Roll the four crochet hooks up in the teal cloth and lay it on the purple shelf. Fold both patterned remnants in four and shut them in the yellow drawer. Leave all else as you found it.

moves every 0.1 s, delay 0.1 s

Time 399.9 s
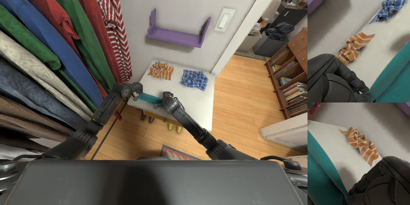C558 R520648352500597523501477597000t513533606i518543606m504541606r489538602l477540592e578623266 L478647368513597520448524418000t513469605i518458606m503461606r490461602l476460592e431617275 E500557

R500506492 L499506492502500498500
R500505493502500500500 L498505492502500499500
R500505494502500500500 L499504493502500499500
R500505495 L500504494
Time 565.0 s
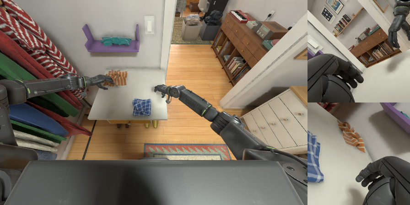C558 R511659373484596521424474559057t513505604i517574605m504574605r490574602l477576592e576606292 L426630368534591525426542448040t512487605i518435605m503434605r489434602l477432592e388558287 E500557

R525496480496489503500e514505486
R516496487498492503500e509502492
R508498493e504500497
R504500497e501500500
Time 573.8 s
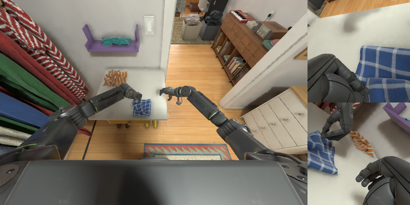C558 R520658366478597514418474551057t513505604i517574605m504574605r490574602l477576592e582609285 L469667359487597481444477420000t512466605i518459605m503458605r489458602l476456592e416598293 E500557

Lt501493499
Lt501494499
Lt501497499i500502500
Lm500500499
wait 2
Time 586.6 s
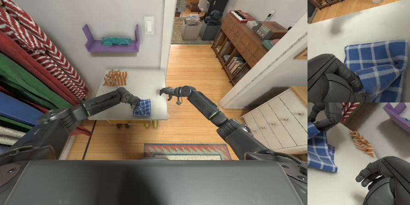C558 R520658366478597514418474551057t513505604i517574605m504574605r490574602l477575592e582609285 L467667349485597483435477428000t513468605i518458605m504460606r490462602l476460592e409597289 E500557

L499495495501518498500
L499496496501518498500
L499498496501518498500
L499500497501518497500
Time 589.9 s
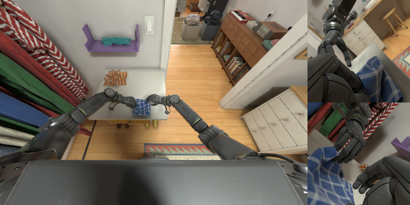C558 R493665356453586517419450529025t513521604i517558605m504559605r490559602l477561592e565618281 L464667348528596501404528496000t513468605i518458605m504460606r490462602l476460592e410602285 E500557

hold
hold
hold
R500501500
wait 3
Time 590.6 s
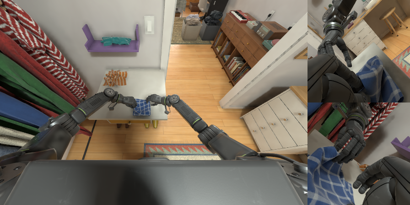C558 R492665356453587517419450529026t513520604i517559605m504559605r490559602l477561592e564618281 L464667348528596501404528496000t513468605i518458605m504460606r490462602l476460592e410602285 E500557

L501501501500500501500
L502500504499500502500
L503500508497500503500
L504501511496501504500
L504501512495501505500
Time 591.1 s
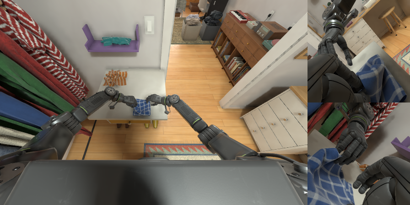C558 R492665356453587517419450529026t513520604i517559605m504559605r490559602l477561592e564618281 L464667350525597499403525496000t513468605i518458605m504460606r490462602l476460592e411601287 E500557

L504503511495501505500
L501506508496501505500
L499509505496501505500
L498512502496501505500
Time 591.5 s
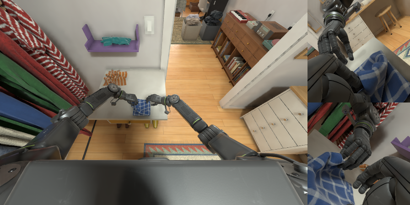C558 R492665356453587517419450529026t513520604i517559605m504559605r490559602l477561592e564618281 L464668353520598493402520496000t513468605i518458605m504460606r490462602l476460592e417600293 E500557

L499513501496501504500
L499511500497501504500
L499509500497500503500
hold
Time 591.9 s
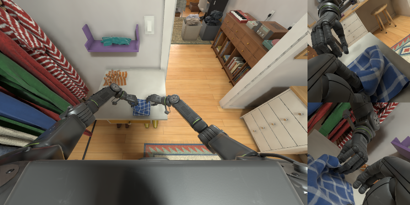C558 R492665356453587517419450529026t513520604i517559605m504559605r490559602l477561592e564618281 L463672354515598487401515496000t513468605i518458605m504460606r490462602l476460592e425599297 E500557

hold
hold
R501501499
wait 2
L500501499501500501500
L498501498503500502500
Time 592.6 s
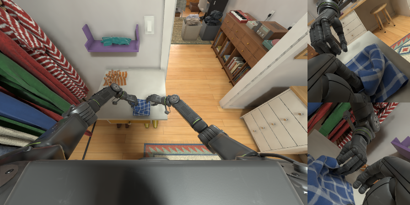C558 R492665356453587517419450529026t513520604i517559605m504559605r490559602l477561592e564618281 L463673354515598486401514496000t513468605i518458605m504460606r490462602l476460592e426599297 E500557

L496501497505500504500
L495500496506500505500
L496500495505500505500
L497500496504499504500
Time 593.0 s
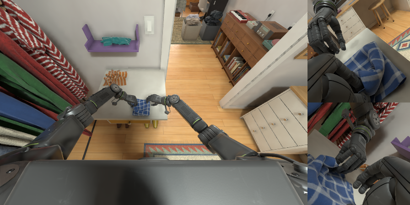C558 R492665356453586517419450529026t513520604i517559605m504559605r490559602l477561592e564618281 L462673354511599491401510496000t513468605i518458605m504460606r490462602l476460592e421600295 E500557

L498500497503499502500
L500500498
hold
hold
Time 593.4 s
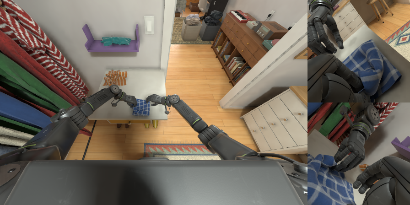C558 R492665356453587517419450529026t513520604i517559605m504559605r490559602l477561592e564618281 L461673353507600495400507496000t513468605i518458605m504460606r490462602l476460592e417600293 E500557

hold
L501500499500500501500t501487496i499506498m499504498r500498500l500499500
L500500499501500502500t500496498i500498500m499496499r499493500l499494500
L500500499502500504500t500505499i500488501m499488500r499485500l499487500
L500500498502500505500t500509500i500486501m500485500r499484500l500486500
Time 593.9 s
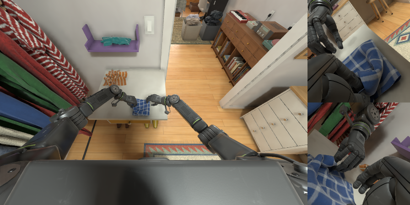C558 R492665356453587517419450529026t513520604i517559605m504559605r490559602l477561592e564618281 L461673353506600496400506496000t513468605i518457606m503458605r489458602l476457592e417599293 E500557

L500500498503500506500t500510500i500487500m500488500r501489500
L499500498503500505500t500506500i500494498l500494500
L499500498503500505500i500499499l501496500
hold
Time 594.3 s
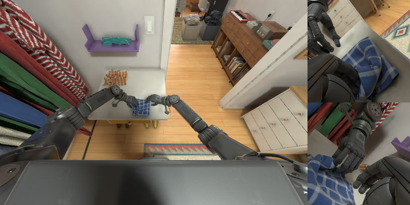C558 R492665356453587517419450529026t513520604i517559605m504559605r490559602l477561592e564618281 L460673353499600499400499496020t513477604i518444605m503444605r490445602l476444592e414599292 E500557

L501500499501500502500
hold
L501500499500500501500
hold
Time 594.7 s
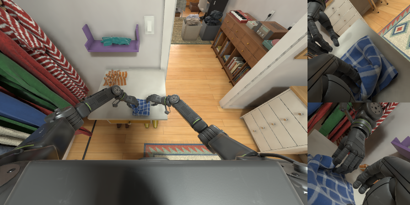C558 R492665356453587517419450529026t513520604i517559605m504559605r490559602l477561592e564618281 L460673352497600500400497496020t513477604i518444605m503444605r490444602l477442592e413598292 E500557

hold
L500501499
L500501498e499495502
L501500495
L501500491500500501500
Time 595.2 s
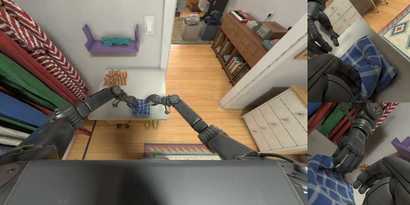C558 R492665356453587517419450529026t513520604i517559605m504559605r490559602l477561592e564618281 L460673352497600500400497496020t513477604i518444605m503444605r490444602l477442592e413598292 E500557

L501500487
L501500485500500502500
L500499484500500502500
L501499484500500502500
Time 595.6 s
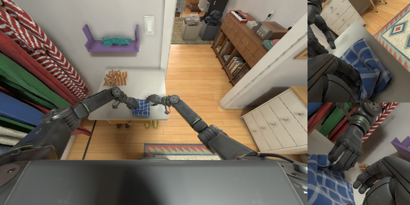C558 R492665356453586517419450529026t513520604i517559605m504559605r490559602l477561592e564618281 L460673349495600500400495496020t513477604i518444605m503444605r490444602l477442592e410597290 E500557

L500499484
L500500483
L498500483
L497500484
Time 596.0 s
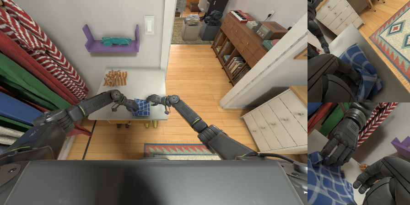C558 R492665356453587517419450529026t513520604i517559605m504559605r490559602l477561592e564618281 L460672344493600500400493496020t513477604i518444605m503444605r490444602l477442592e406597287 E500557

L496500485
L496500485
L496501484
L497501485
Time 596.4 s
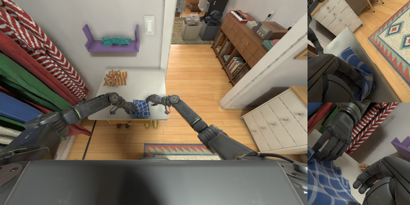C558 R492665356453587517419450529026t513520604i517559605m504559605r490559602l477561592e564618281 L458672338494600500400494496020t513477604i518444605m503444605r490444602l477442592e401596283 E500557

L497501488
L499500492
hold
hold
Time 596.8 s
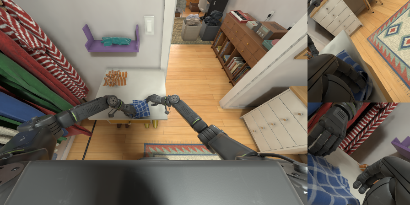C558 R493665356453587517419450529026t513520604i517559605m504559605r490559602l477561592e564618281 L457672334494600500400494496020t513477604i518444605m503444605r490444602l477442592e399596281 E500557

hold
hold
R503499501500500499500 L499498498500500499500t499503500i500497500m500498500r500497500l500497500
R506498502499499498500 L498494496500500498500t499508500i500492500m500492500r500491500l500492500
R510496505499499497500 L495489495500500495500t500509500i500490500m500491500r500490500l500491500
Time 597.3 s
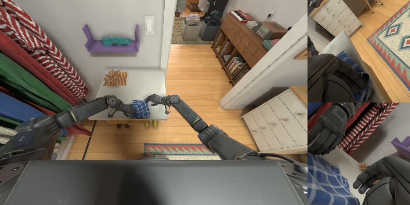C558 R493665357454587516418451529026t513520604i517559605m504559605r490559602l477561592e565618281 L457671334495600500400495496026t513480604i518441605m503441605r490441602l477439592e398595280 E500557

R512494506499499497500 L492484496500499493500t500507500
R514493508499499496500 L484480503501495490500
R515493508499499496500 L478477511502491487500
R515493508498499496500 L473477517502489486500
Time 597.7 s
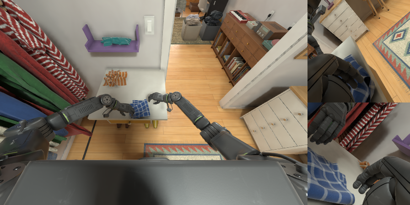C558 R497663359457589515416454529026t513520604i517559605m504559605r490559602l477561592e566616283 L453666334503600500400504493039t513486604i518434605m503435605r490434602l477433592e395594277 E500557

R514493508498499496500 L471479521502488486500
R514493508498499496500 L470485526502486488500e494496496
R515493508499499496500 L471491531502485490500
R513494507499499496500 L475496529502486493500
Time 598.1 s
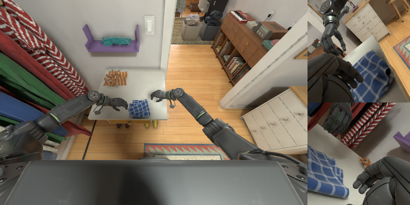C558 R502661362461591512413459529026t513520604i517559605m504559605r490559602l477561592e569613287 L444659342519598504404520478040t512487604i518434605m503435605r490434602l477433592e391592273 E500557

R510496505499499497500 L481498523501489495500
L490499513501493497500
hold
R502500499
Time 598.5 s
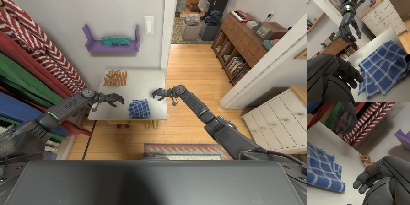C558 R505659364464593511412463528026t513520604i517559605m504559605r490559602l477561592e571611288 L437658349525597509409526467040t512487604i518434605m503435605r490434602l477433592e392593274 E500557

hold
hold
hold
L508505500501500498500
L517510501502500495500
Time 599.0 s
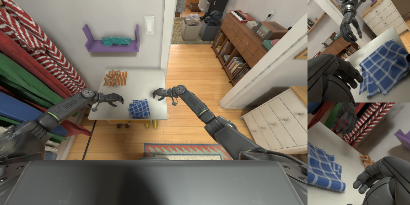C558 R505659364464593511412463528026t513520604i517559605m504559605r490559602l477561592e571611289 L438658350525596509410527467040t512487604i518434605m503435605r490434602l477433592e392593274 E500557

L529518502503500491500
L539523503505500488500
L543526502505500487500
L542526502505499487500
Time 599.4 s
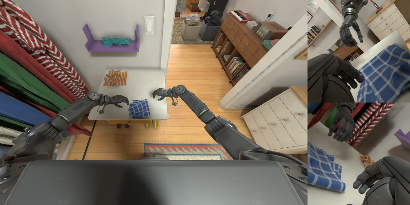C558 R505659364464593511412463528026t513520604i517559605m504559605r490559602l477561592e571611289 L448664351535593513413537468040t512487604i518434605m503435605r490434602l477433592e398599275 E500557

L530521501
L516517500502500496500
L506513499501500499500
L503511499
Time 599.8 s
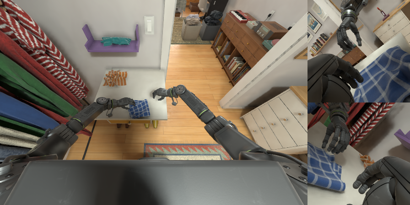C558 R505659364464593511412463528026t513520604i517559605m504559605r490559602l477561592e571611289 L457671352544588516417547469040t512487604i518434605m503435605r490434602l477433592e408608276 E500557

L502509499
L501507499
L501505500
hold
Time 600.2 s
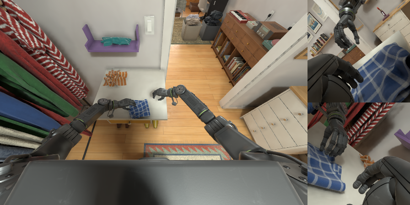C558 R505659364464593511412463528026t513520604i517559605m504559605r490559602l477561592e571611289 L457674352544588516417547469039t513486604i518434605m503435605r490434602l477433592e411609277 E500557

hold
L501502499t500503501
Le498497503
Lt500504501
hold
